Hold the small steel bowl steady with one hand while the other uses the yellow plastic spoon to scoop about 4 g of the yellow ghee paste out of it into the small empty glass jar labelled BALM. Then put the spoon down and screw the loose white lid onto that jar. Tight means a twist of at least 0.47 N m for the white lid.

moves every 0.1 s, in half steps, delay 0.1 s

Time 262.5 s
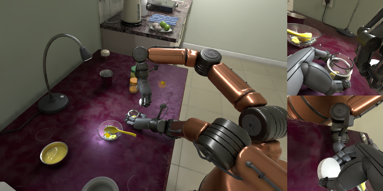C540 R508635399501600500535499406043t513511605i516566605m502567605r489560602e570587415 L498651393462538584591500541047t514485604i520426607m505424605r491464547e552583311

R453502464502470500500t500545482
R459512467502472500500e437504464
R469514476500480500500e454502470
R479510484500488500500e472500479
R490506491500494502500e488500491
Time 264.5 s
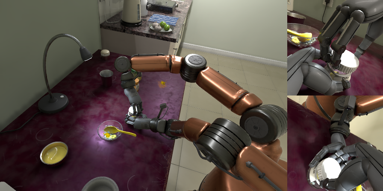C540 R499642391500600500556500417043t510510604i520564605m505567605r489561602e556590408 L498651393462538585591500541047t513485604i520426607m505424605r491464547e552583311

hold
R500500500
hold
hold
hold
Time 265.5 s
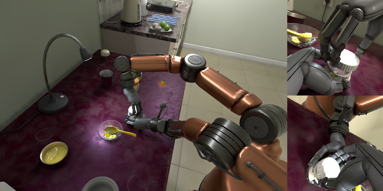C540 R498641391500600500556500417043t514510604i520564605m504566605r489559602e556590408 L498651393462538584591500541047t513485604i520426607m505424605r491464547e552583311

R500508498
R500510500
R500496500t504547481i496474492m500485496r501496499
hold
hold
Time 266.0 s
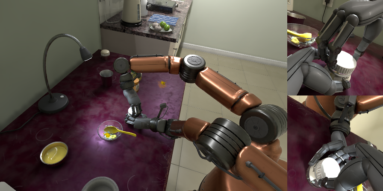C540 R498643391500600500556500417043t514510604i518565605m504566605r489559602e556590407 L498650393462538585591500541047t513485604i520426607m505424605r491464547e552583311

hold
hold
hold
R500496500500504500500
R500502500500518500500
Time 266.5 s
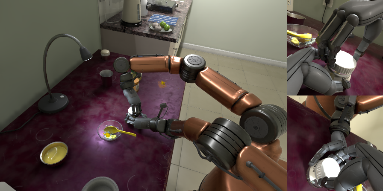C540 R498642391500600500555500417043t515510604i516565605m504566605r489559602e556590407 L498650393462538585591500541047t513485604i520426607m506424605r491464547e552583311

R500506500500536500500t502546482
R500508500500558500500
R500510500500574500500
R500510500500586500500t501546482
R498506500500594500500
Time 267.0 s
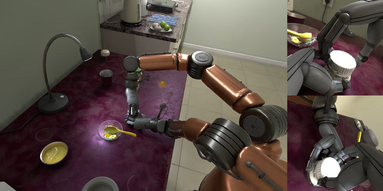C540 R498643390500600500509499400043t515510604i516565605m504566605r489559602e565588413 L498651393462538585591500541047t513485604i520426607m505424605r491464547e552583311

R498506500501596502500
R498504500501596502500t500546481
R498504501500594502500
R496504501500594500500
R496504499500594500500
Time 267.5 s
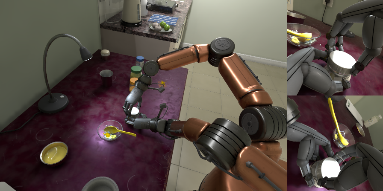C540 R497644390500600500428500430043t515510604i516565605m504566605r489559602e584574417 L498651393462538585591500541047t513485604i520426607m505424605r491464547e552583311

R497504497500592502500t499546482i501473492
R479482476494582509500
R467472459478574513500
R477502461469578509500t505547482i498476492
R502548482477582492500t512549483 L512504509t499462483i498520500m500534491
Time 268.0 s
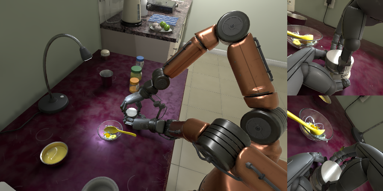C540 R494644385495599489401496509042t499508602i518559605m504565605r489562602e570540389 L496650391461537584591500542048t514481604i519422606m505420605r491464547e551583310

R526578504489588477500 Lt503462482i499521500m500531493
R542584523501592469500t520547485r501494499
R495504503500500500500 L496504501500500500500
L495502503
R494510499
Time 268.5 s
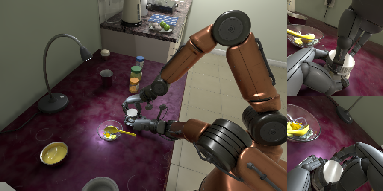C540 R494645387494599487407500538042t503508603i517560605m504565604r489562601e563536377 L496651391461538584591500542047t514482604i520423607m505420605r491464547e551583310

Rt512549483i500478492m499487497
Lt505461481i498519500
R500500500500500500500t510548483m500486497
hold
R498502500t509547483
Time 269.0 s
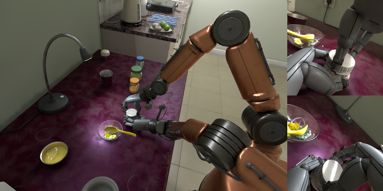C540 R494645387495599487408500538042t503508603i520560605m504566605r489562601e563536377 L496651391461538584591500542047t515482604i521423607m506421605r491464547e551583310

hold
R500500500500500500500
Rt509547483m500485496
hold
hold
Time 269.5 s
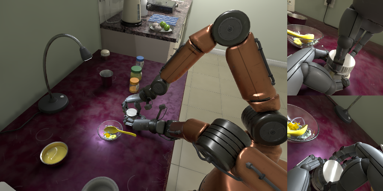C540 R494645387495599487408500539041t500509603i520560605m504566605r489564601e563536377 L496651391461538584591500542047t515482604i521423607m506421605r491464547e551583310

hold
R498502500t506528495i498488497m500491498r501496500
R499506496498498500500t501502500i500499500m500499500r500499500
R498510493498496500500t501498500i500502500m500502500r500502500
Rt501497500i500504500m500504500r500504500
